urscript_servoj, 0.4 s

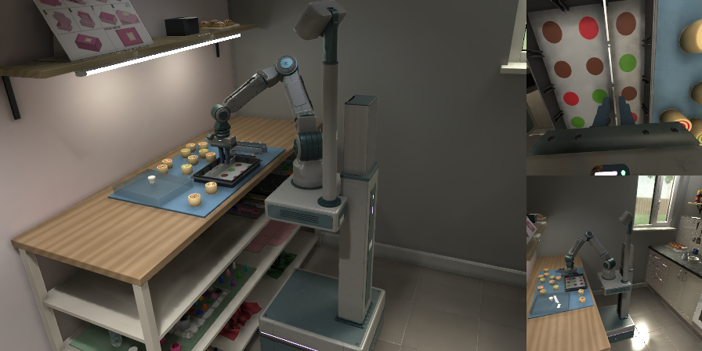R joints -124 -45 -102 122 -53 60 -40, 467 19 53, 0 0 -100, 100 0 0, 16. Torso joints 488. Base. Camera -559 1552 781, 44 -80 -40, -89 -46 -6
servoj([-2.1674, -0.7842, -1.7830, 2.1276, -0.9208, 1.0432, -0.6914])
rq_move(218)
set_torso([0.488])
set_base([0.000, 0.000, 0.0000])

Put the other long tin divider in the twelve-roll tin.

servoj([-2.0492, -0.7177, -1.7523, 2.0933, -0.8266, 1.0657, -0.6004])
set_base([0.000, 0.000, 0.0003])
